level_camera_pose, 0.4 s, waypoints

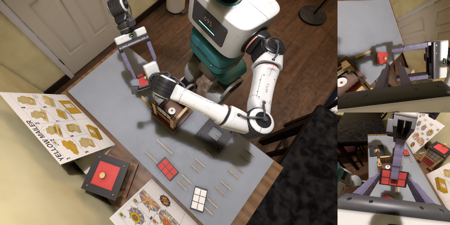R -113 667 436, 33 71 -62, -88 0 -47, 99. L -103 664 418, -32 71 63, -33 -70 63, 28. Base. Camera 894, -1 94 34, 100 1 0
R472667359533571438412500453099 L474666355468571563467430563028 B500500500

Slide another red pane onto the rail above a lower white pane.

R472667359533571438412500453090 L474666355468571563467429563000
